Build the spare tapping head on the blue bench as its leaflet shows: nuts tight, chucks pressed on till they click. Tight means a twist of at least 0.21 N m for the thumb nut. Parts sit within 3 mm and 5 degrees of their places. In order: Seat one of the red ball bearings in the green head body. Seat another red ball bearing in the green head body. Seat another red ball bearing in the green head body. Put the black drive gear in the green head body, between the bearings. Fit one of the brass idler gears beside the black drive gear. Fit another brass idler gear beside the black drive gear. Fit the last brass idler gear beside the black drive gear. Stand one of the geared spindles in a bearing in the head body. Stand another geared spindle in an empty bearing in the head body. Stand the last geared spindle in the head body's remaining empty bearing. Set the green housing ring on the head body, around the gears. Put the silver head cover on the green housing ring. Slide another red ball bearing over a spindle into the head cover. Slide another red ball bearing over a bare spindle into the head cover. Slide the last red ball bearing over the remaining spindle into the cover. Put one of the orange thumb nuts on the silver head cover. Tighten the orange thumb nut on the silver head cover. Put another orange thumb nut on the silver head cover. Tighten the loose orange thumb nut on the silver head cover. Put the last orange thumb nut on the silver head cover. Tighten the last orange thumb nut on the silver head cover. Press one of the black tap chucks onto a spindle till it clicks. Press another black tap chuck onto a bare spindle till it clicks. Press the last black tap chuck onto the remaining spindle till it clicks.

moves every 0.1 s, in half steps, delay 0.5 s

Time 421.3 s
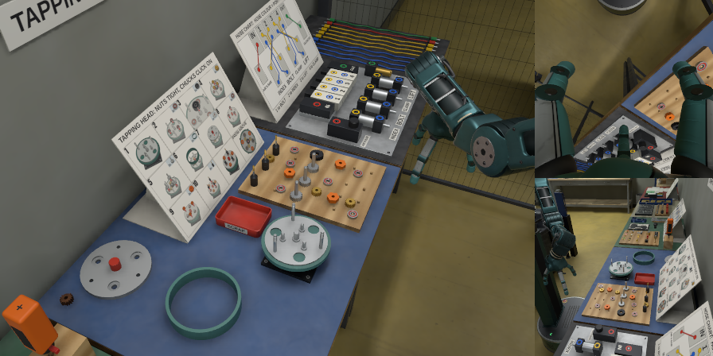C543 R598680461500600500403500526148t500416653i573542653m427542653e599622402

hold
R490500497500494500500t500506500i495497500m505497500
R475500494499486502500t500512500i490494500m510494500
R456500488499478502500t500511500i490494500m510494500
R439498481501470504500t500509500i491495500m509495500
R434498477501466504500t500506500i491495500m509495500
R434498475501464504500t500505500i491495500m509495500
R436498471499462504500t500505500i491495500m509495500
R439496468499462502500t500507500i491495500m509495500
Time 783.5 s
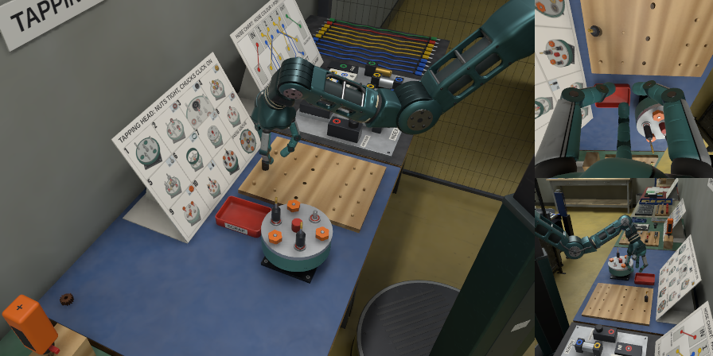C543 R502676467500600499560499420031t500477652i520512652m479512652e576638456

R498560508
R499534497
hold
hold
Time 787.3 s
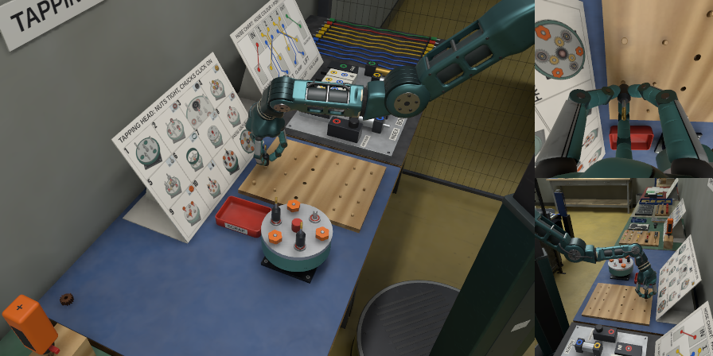C543 R498699489500600500560500420014t500485652i514508651m487508652e574636466

R539466410i477486484
R538466411
R538466411
R537466411
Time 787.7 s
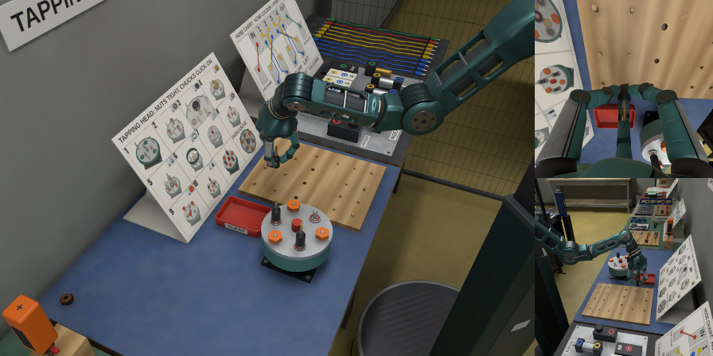C543 R505688472499600500560501420014t500485652i513508651m487508652e581642459

R537464411
R537466411
R534476419
R530490432
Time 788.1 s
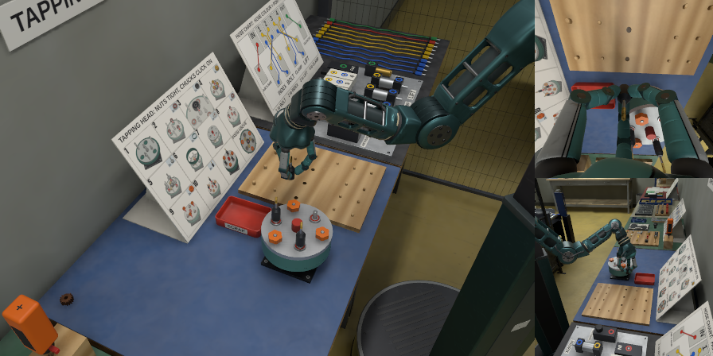C543 R514681453499600500560500420014t500485652i513508651m487507652e586645451

R518512455
R509530478
R504526493
hold
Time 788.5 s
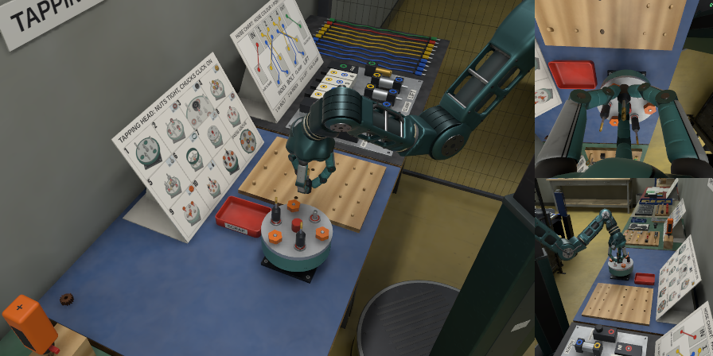C543 R522674434499600500560500420014t500485652i513508651m487507652e588645442

hold
hold
R498500499
R498502499
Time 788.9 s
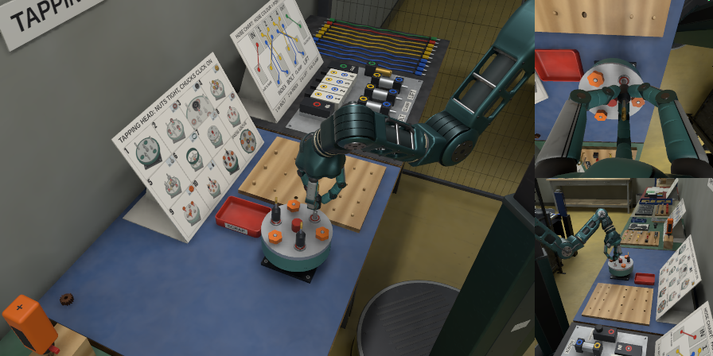C543 R525677426500600500560500420014t500485652i513508651m487507652e590646438

R498502499
R498504499
R500506500
R500508500m524485483
R500510500
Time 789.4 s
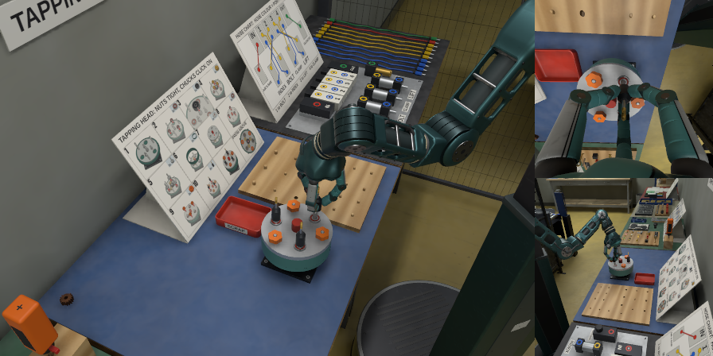C543 R525678426500600500560500420014t500485652i513508651m487507652e591646438

R500510500
R501510503
R502512501
R500512500
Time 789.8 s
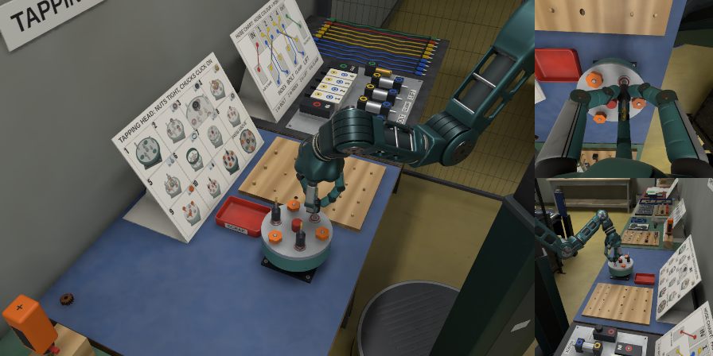C543 R525679426500600500560500420014t500485652i513508651m487507652e591646438

R500510500
R500510500
R500512500
R500516500
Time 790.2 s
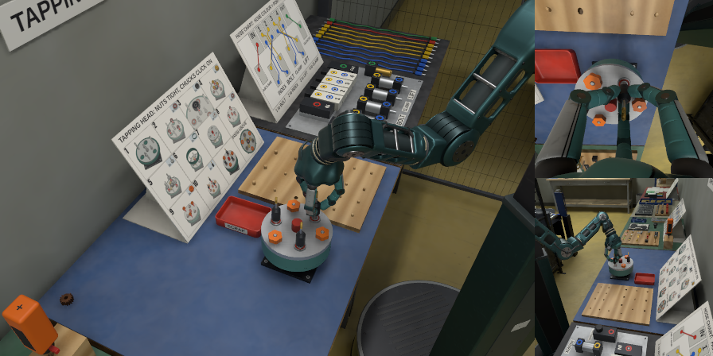C543 R525681426500600500560500420014t500485652i513508651m487507652e591646438

R500520500
R500522500
hold
hold
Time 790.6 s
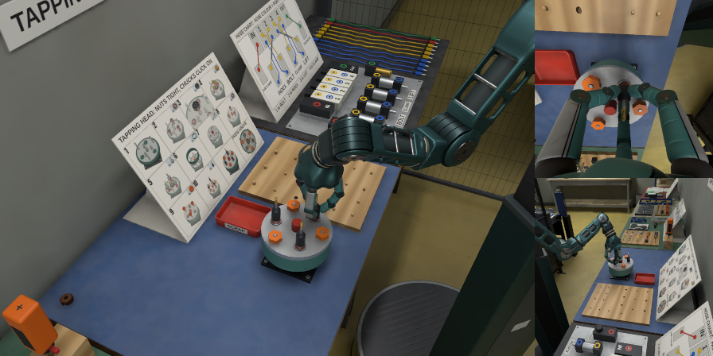C543 R525683426500600500560500420014t500485651i513508651m487507652e592647439

R502510501
R502504501t500515492i482490489m519489488
R500502500t500505498i493496497m507496497
Rt500499500i501500500m499500500
